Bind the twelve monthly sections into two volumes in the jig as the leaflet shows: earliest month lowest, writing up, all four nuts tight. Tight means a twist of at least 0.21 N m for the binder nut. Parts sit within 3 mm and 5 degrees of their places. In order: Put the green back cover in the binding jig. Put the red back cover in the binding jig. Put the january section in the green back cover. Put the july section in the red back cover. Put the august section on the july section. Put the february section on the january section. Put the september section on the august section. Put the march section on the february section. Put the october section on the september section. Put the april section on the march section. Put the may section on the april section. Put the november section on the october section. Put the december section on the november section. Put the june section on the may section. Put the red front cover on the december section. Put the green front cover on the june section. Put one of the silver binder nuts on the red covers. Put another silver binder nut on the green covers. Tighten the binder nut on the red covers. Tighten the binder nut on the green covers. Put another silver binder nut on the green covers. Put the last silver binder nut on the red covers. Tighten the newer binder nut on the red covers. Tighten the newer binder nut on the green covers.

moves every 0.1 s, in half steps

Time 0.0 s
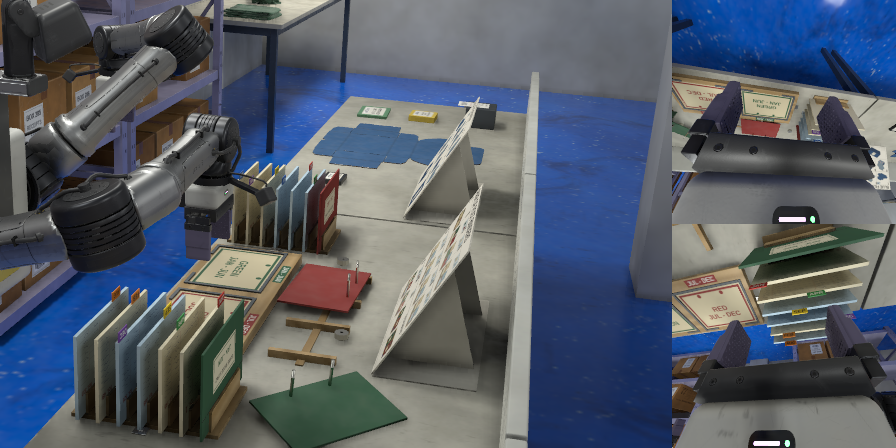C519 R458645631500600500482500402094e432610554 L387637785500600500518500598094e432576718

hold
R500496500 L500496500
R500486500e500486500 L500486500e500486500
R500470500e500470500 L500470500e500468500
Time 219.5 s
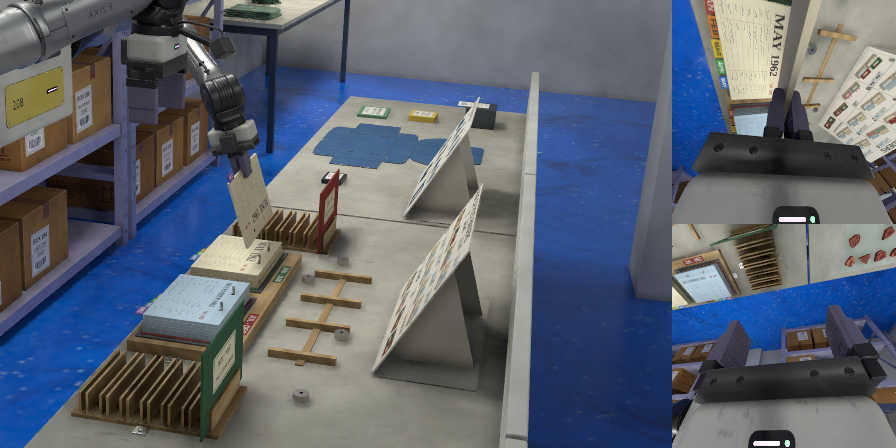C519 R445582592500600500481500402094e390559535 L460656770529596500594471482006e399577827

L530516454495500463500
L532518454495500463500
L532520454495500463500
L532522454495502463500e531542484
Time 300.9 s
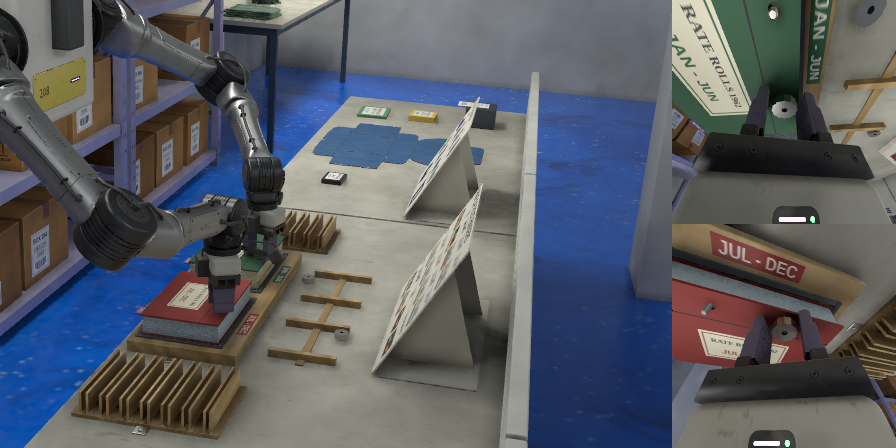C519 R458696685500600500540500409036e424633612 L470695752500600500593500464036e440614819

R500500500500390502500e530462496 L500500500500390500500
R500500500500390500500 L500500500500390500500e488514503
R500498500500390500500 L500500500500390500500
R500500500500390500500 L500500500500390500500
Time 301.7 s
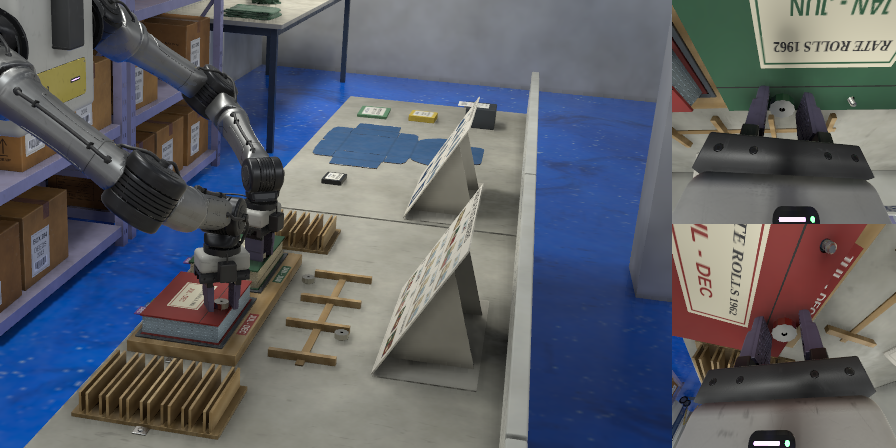C519 R458696685501600500588500547036e436617613 L470695752500600500529500596036e433622820

R500500502500392502500 L500502500500392500500
R500500500500392502500 L500500500500392500500
R500500500500390500500 L500500500500390500500
R500498500500390500500e519464511 L500500500500390500500e484520497
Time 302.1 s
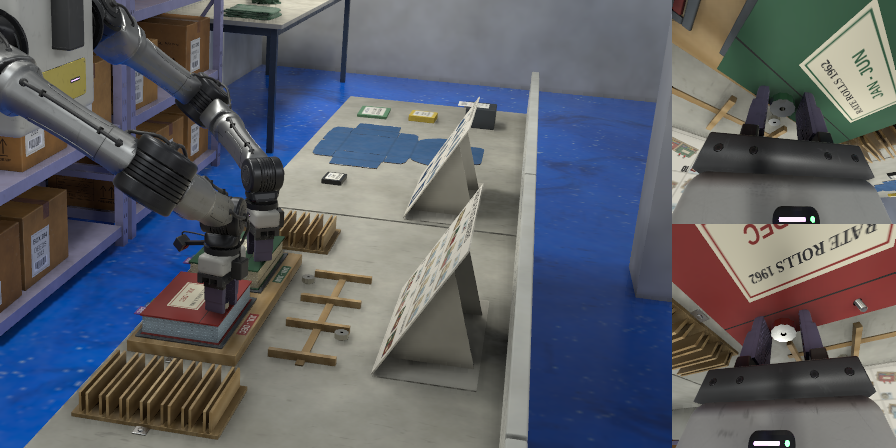C519 R458696685500600500527500596036e440611615 L470695752500600500451500587036e430627819

R500498500500390500500 L500500500500390500500
R502498500502390500500 L500500500500390500500
R500500500502394500464 L498500498500394500464
R498502500500416500500 L498500500500416500500
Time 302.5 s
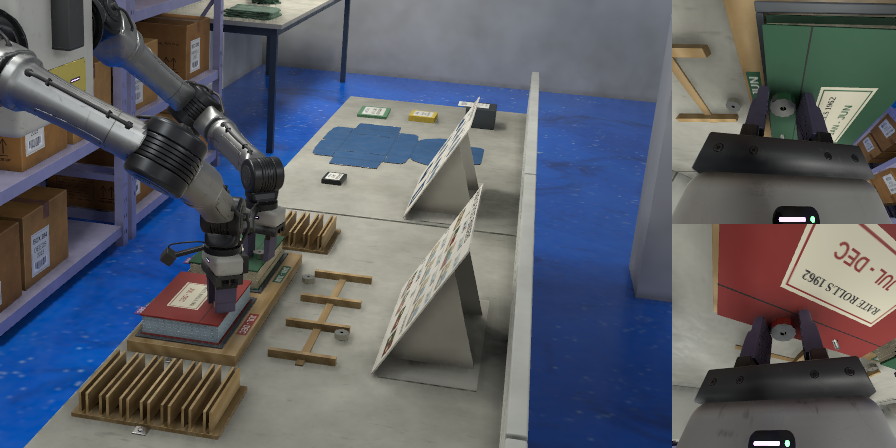C519 R458696685500600500451500587036e443605618 L470695752500600500404500527036e425632818

R500500500500450500500 L500500500500450500500
R500500502500504500500e502496502 L502500500500504500500e506494500
R500500500500552500500e496508496 L500502500502554500500
R498500502500586500500 L500502502500588500500
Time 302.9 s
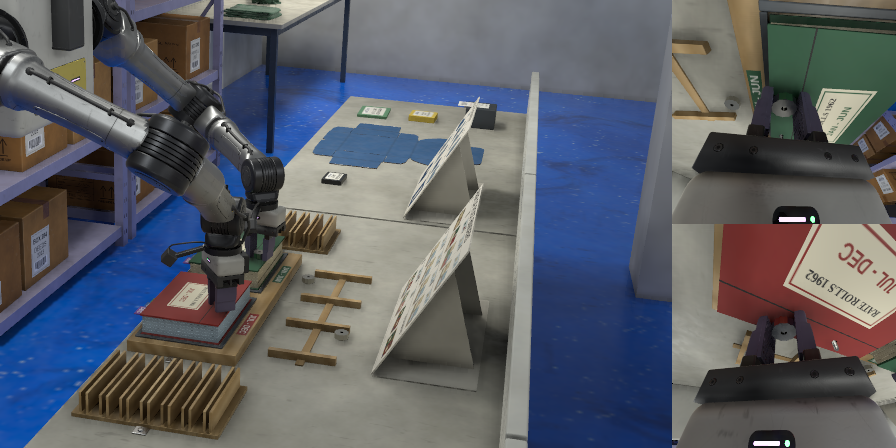C519 R458696685501600500462500593027e443604619 L471695752500600500408500539028e426632818

R498500502500604500500 L500500500500604500500
R498500502500610502500 L498500502500610500500
R498500502500612502500 L498500500500612500500
R498500502500612500500e483528489 L498500502500612500500e522472504
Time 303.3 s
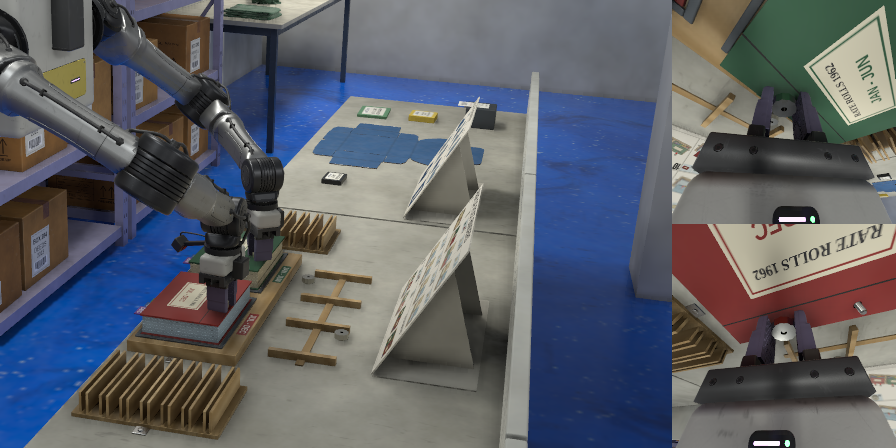C519 R458696685500600500541500591027e440611615 L471695752501600500464500593028e429627819

R498500502500612500500 L498500502500612500500
R498500502500612500500 L500500504502612502500
R498500502500612500500 L500500502502612502500
R498500502500612500500e479532492 L500500502500612500500
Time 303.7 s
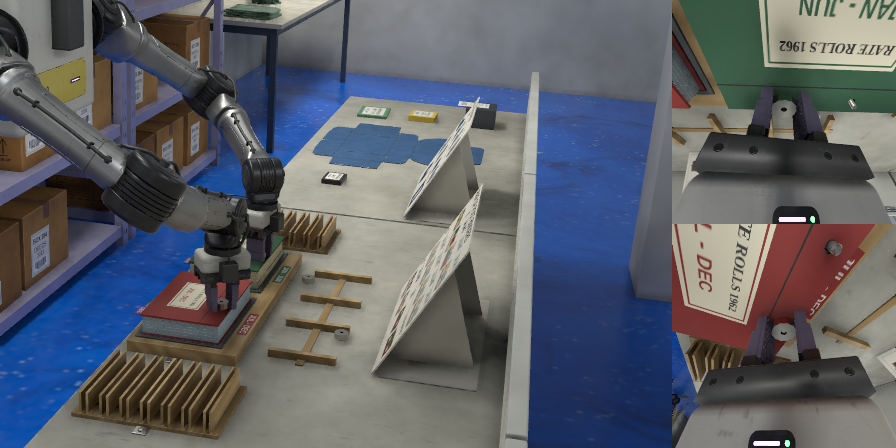C519 R458696685500600499594500533027e436617613 L470696751500600500544500590028e434623820

R498500504502610500500 L500500502500612500500
R498500504502610500500 L500500504500610500500
R498500504500612500500 L500500502500612500500e520476500
R500500502500612500500 L500500502500612500500
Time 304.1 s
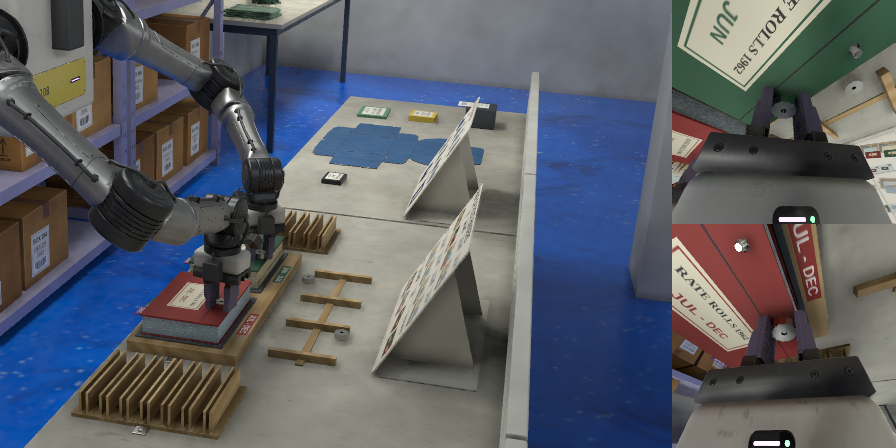C519 R458696685500600500593500464027e431625612 L470696752500600500592500540028e437618820

R498500502500612500500e476532498 L500500500500612500500
R498500500500612500500 L500500500500612500500
R498500500500612500500 L500500500500610500500
R498500502500612500500 L500500502500612500500
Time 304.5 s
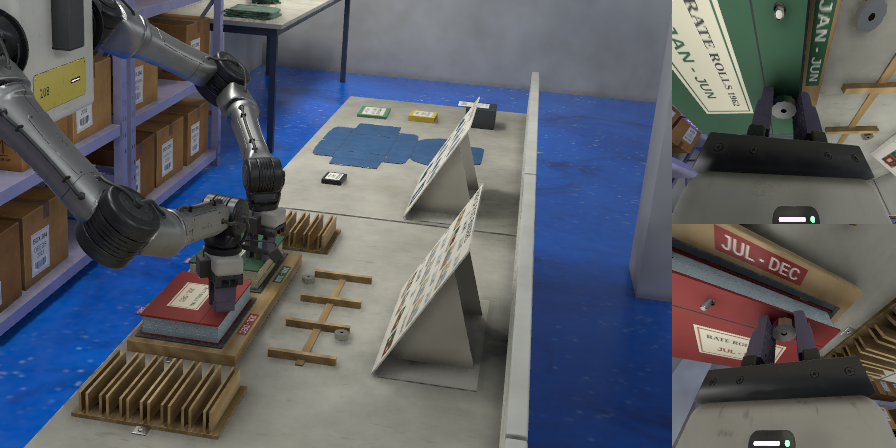C519 R458696685500600499529499404026e425632612 L471696752500600500587500451027e440614819

R498500502502612500500e469536506 L498500500500612500500
R498500502502614500500 L496500500500612500500
R498500502500614500500 L498500502500612500500
R498500502500614500500e467538514 L498500502500612500500e519476493
